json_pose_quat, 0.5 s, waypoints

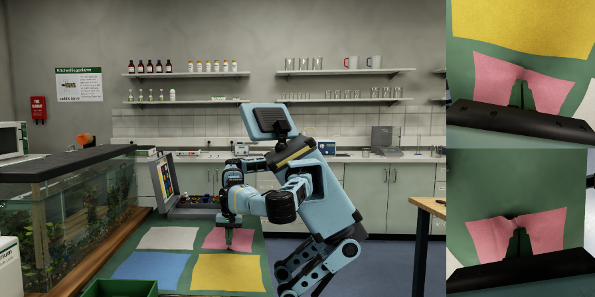R 378 140 26, 0 1 -100, -100 3 0, 2. L 396 320 26, 1 0 -100, 100 -3 1, 2. Base. Camera 312 1511 579, 9 -99 -12, -100 -9 -1
{"right": {"position": [0.378, 0.140, 0.026], "rotation": [0.004, -0.695, 0.719, 0.004], "gripper": 0.002}, "left": {"position": [0.396, 0.320, 0.026], "rotation": [0.004, 0.718, 0.696, 0.003], "gripper": 0.002}, "base": [0.000, 0.000, 0.000]}

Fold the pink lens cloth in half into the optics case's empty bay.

{"right": {"position": [0.382, 0.137, 0.080], "rotation": [0.004, -0.687, 0.727, 0.004]}, "left": {"position": [0.395, 0.318, 0.080], "rotation": [0.005, 0.726, 0.688, 0.004], "gripper": 0.001}}
